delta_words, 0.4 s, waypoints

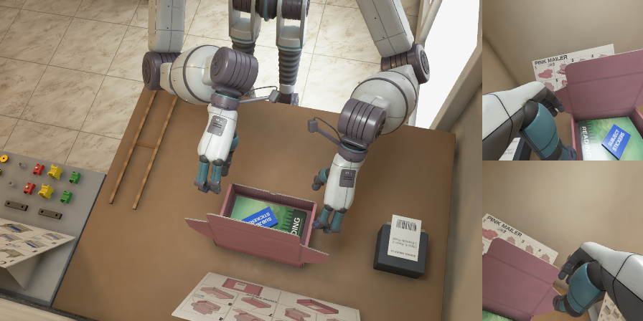R -134 958 420, -13 94 -33, -37 -35 -86, 35, tips 21 30 153, 30 86 155, 6 86 155. L 101 1067 387, -30 95 2, -2 -3 100, 80, tips 21 -8 153, 30 -108 155, 6 -108 155. Base. Camera 2087, -8 90 43, 100 8 0

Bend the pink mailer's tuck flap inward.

R right 57 up 32 near 53 ccw 7 tipleft 1 open 1t500500500i500500500m500500500 L up 44 near 97 tipnear 3 cw 13 tipleft 17 close 1i500501500m500500500 B500500500
